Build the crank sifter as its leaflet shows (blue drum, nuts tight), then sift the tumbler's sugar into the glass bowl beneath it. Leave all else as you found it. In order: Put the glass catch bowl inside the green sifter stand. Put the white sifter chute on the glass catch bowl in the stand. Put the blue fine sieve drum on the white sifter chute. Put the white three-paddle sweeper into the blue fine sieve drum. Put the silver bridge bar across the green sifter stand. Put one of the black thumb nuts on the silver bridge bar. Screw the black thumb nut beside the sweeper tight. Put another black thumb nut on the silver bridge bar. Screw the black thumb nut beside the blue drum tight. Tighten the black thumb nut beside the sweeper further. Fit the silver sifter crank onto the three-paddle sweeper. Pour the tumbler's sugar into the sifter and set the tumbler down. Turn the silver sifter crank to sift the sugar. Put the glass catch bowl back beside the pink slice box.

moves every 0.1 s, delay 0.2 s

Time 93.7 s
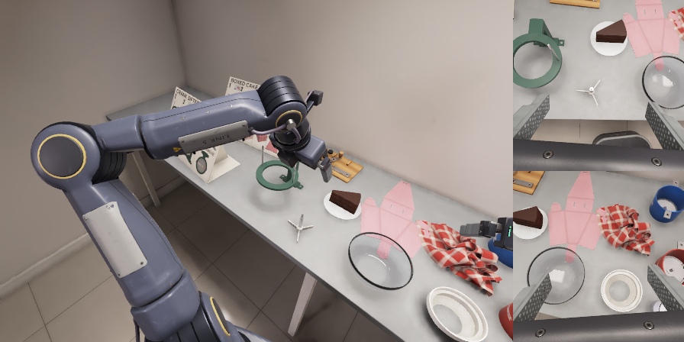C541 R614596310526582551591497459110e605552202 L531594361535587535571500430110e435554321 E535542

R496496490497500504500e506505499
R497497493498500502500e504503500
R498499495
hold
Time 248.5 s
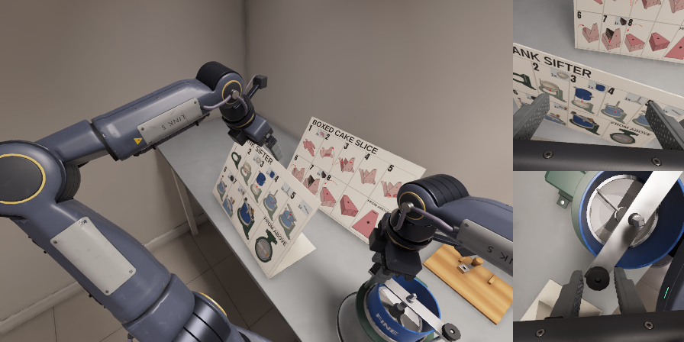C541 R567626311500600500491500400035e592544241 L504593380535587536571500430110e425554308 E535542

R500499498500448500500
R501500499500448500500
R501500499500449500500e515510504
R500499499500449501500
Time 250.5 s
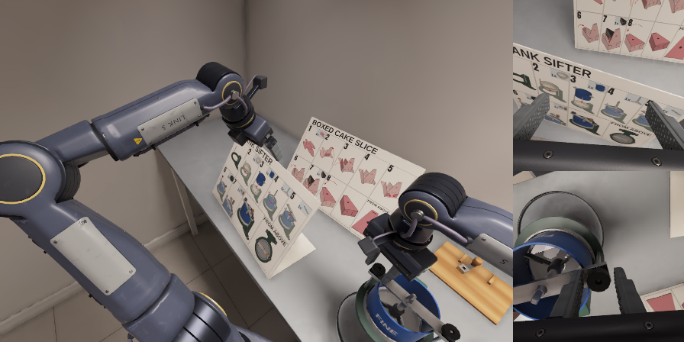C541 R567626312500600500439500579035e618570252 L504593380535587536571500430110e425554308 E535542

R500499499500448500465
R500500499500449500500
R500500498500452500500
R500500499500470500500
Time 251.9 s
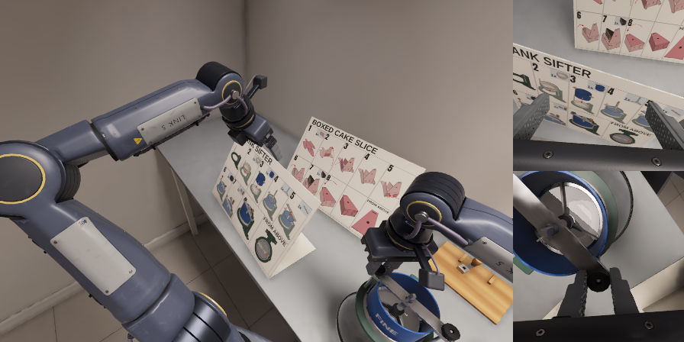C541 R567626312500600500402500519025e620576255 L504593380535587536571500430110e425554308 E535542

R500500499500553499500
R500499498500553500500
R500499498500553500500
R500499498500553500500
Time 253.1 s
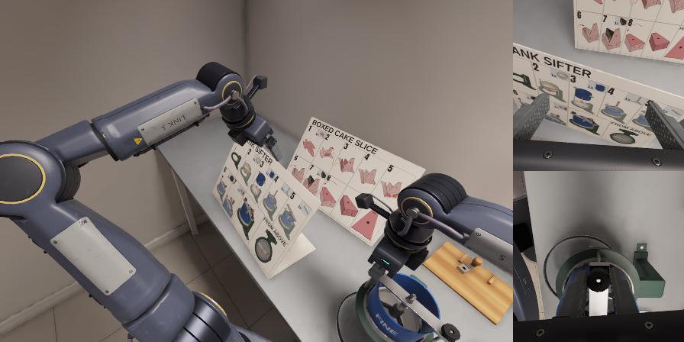C541 R567626312500600500585500553025e606554245 L504593380535587536571500430110e425554308 E535542

R499500498499553500500
R499500498500553500500
R499500498500553500500
R499500498500554500500
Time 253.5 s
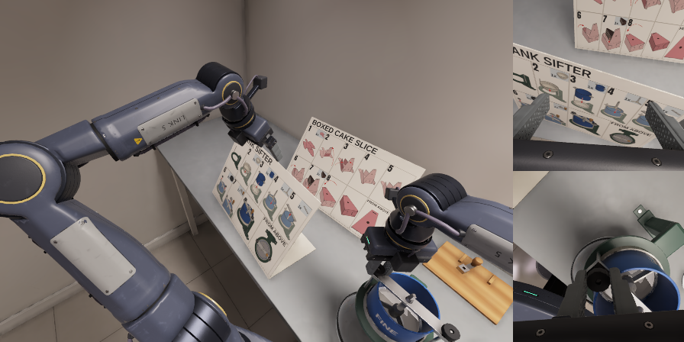C541 R567626312500600500597500477025e600549243 L504593380535587536571500430110e425554308 E535542

R499500498500552500500
R499500498500553500500
R499500498500553500500
R499500498500553500500e492496499
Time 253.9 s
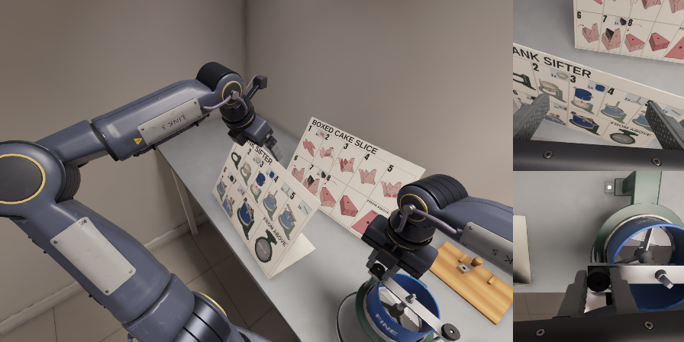C541 R567626312500600500551500414025e595545241 L504593380535587536571500430110e425554308 E535542

R499500498500552500500
R499500498500554500500
R499500498500550500500
R499500498500530500500
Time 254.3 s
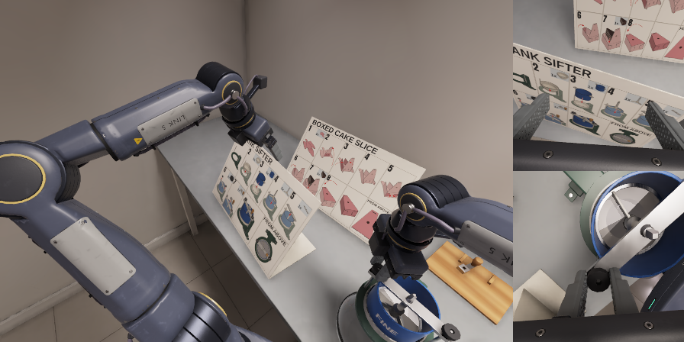C541 R567626312500600500474500403025e591543241 L504593380535587536571500430110e425554308 E535542

R499500498500511500500
hold
hold
R499500499500493500510
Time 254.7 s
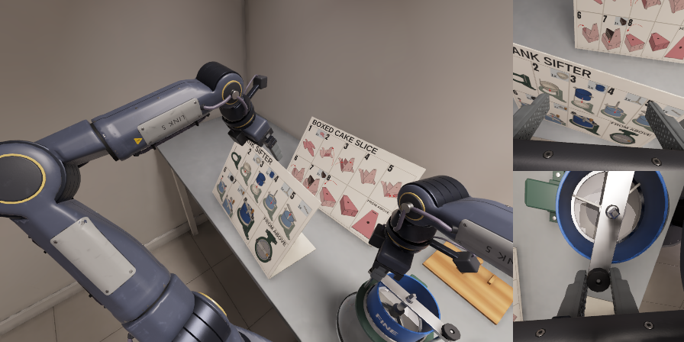C541 R567626311500600500440500420025e589542240 L504593380535587536571500430110e425554308 E535542

R499500499500485500509
R499500498500469500500
R499499498500455500500
R500499499500449500500
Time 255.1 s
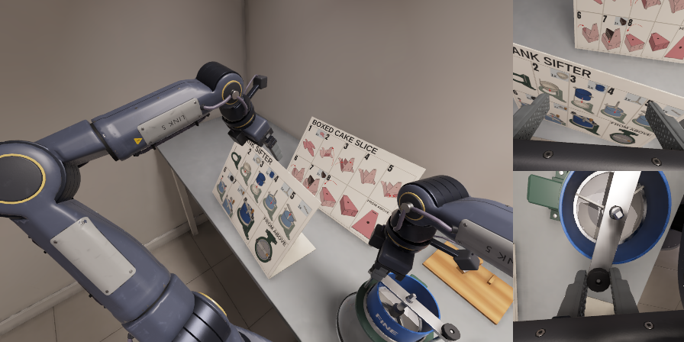C541 R567626312500600500453500412035e590543241 L504593380535587536571500430110e425554309 E535542

R501500499500449500500
R501500499500448500500
R500499499500449500500
R500499499500448500500
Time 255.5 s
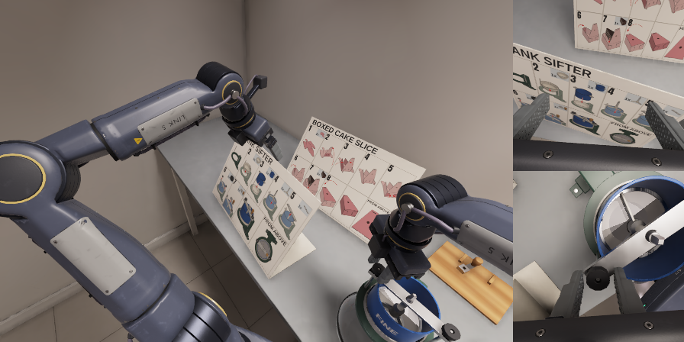C541 R567626311500600500526500404034e594545242 L504593380535587536571500430110e425554309 E535542

R500500498500449501500e514509503
R500500498500447501500
R500500499501449500500
R500499499501449500500
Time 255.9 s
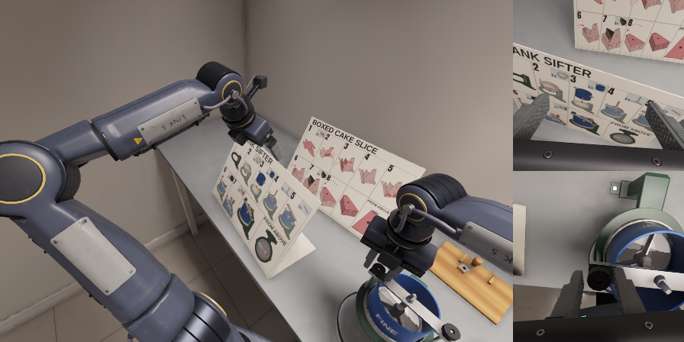C541 R567626311500600499587500450034e600549243 L505593380535587536571500429110e425554309 E535542

R500499498500449500500
R500499499500447500500
R500500499500449500500
R500500499500449500500e515515506
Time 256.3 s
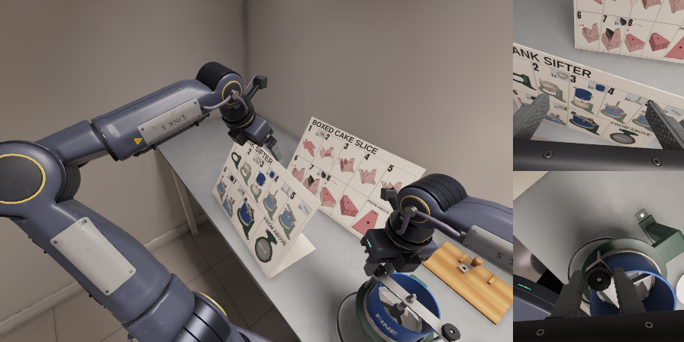C541 R567626311500600500597500526034e605553245 L504593380535587536571500429110e425554309 E535542

R500500498500448500500
R500500499500449500500
R500499499500449500500
R500499498500449500500
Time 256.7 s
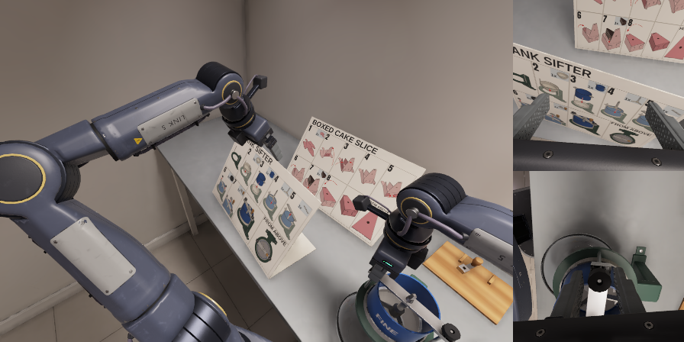C541 R567626311501600500551500586034e611559247 L504593380535587536571500430110e425554308 E535542

R500500498500448501500
R500500499500448500500
R500500499500448500500e512521510
R500500499500448500500
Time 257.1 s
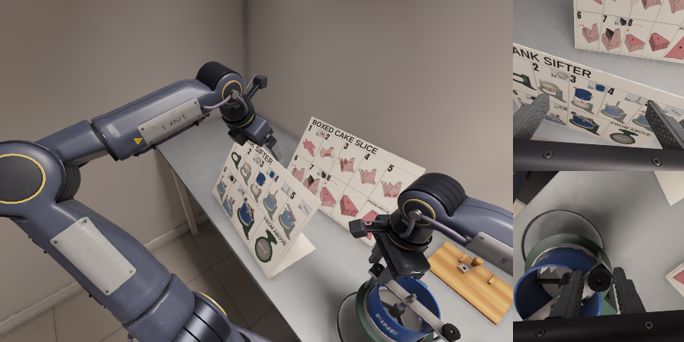C541 R567626311500600500477500597034e616566250 L504593380535587536571500429110e425554308 E535542

R500500499500448500500
R500499499500449500500
R500499498500448500466
R500499498500449500500
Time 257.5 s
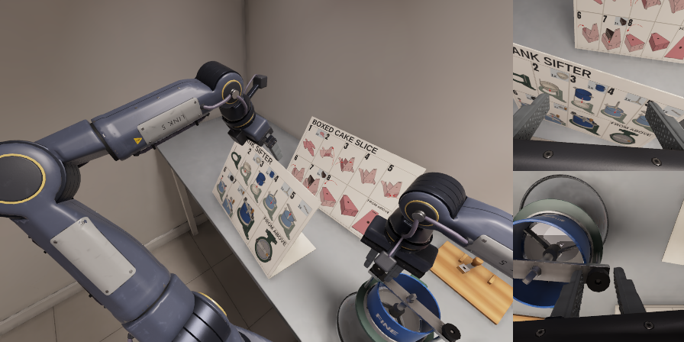C541 R567626312500600500415500552034e620574254 L504593380535587536571500429110e425554308 E535542

R500500499500452500500e506520511
R500500499500470500500
hold
hold
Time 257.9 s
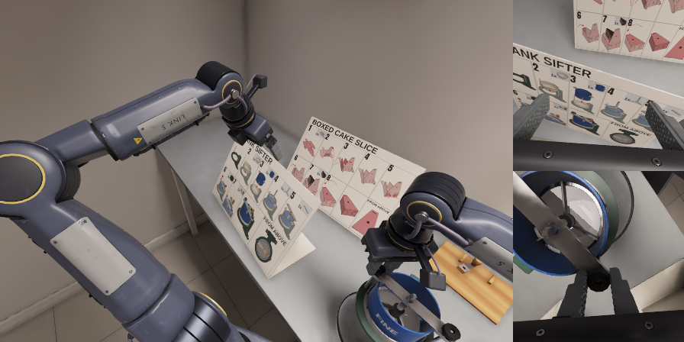C541 R567626312500600500401500484024e622581258 L504593380535587536571500429110e425554308 E535542

R499500499500500500500
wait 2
R499500499500522500500
R499500499500543500500
R499500499500551500500
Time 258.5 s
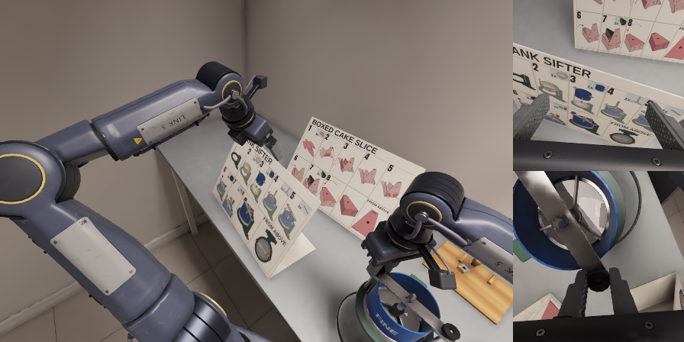C541 R567626312500600500401500483024e622580257 L504593380535587536571500430110e425554308 E535542

R499500499500552500500e494483491
R499500498501552500500
R499500498500552500500
R500500498500552500500
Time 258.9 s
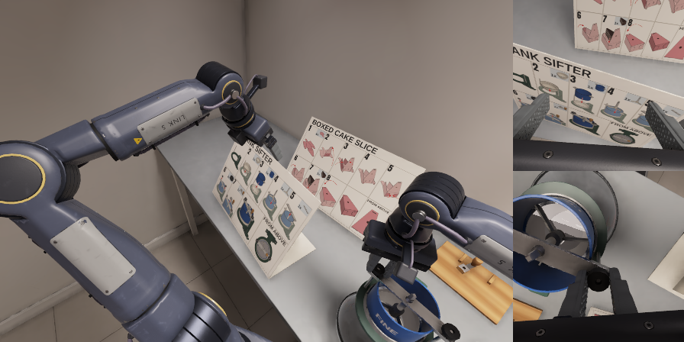C541 R567626312500600500417500556023e619572253 L504593380535587536571500430110e425554309 E535542

R500500498500551500500e491484493
R500500498500551500500
R500500498500551500500
R500500498500552500500
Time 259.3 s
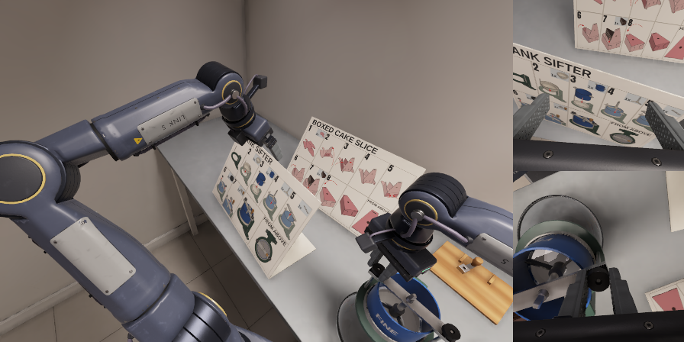C541 R567626312500600500480500598023e615564249 L504593380535587536571500429110e425554308 E535542

R500500498499553500500
R500500498499552500500
R500500498499551500500
R499500498499551500500
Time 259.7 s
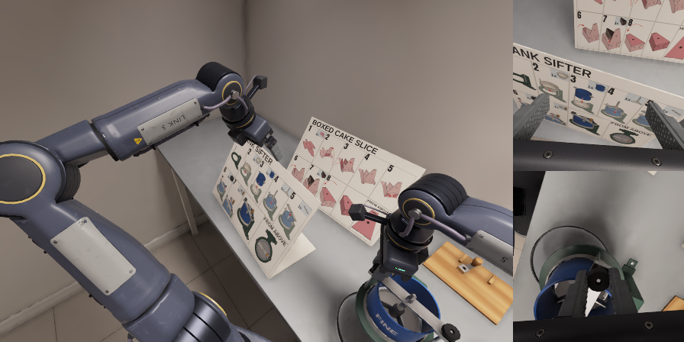C541 R567626312500600500556500583023e609557246 L504593380535587536571500430110e425554308 E535542

R499500498499551500500e489491497
R499500498499551500500
R499500498499552500500
R499500498499552500500
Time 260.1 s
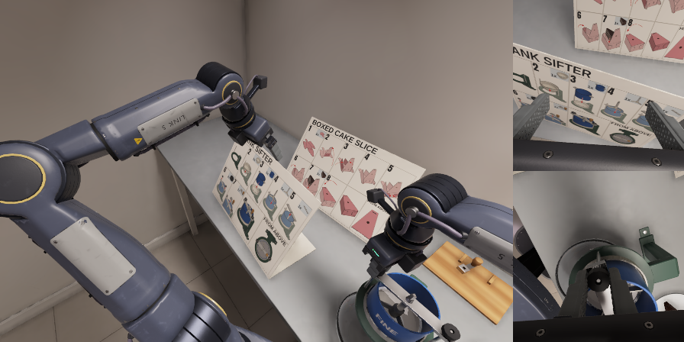C541 R567626312500600500598500521023e603551244 L504593380535587536571500430110e425554308 E535542

R499500498500552500500
R499500498500553500500
R499500498500552500500
R499500498500551500500
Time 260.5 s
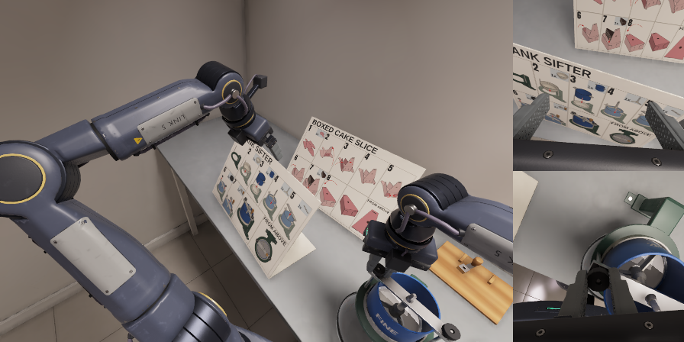C541 R567626312500600500584500446023e598547242 L504593380535587536571500430110e425554308 E535542

R499500498499551500500
R499500498500551500500
R499500498500552500500
R499500498500552500500
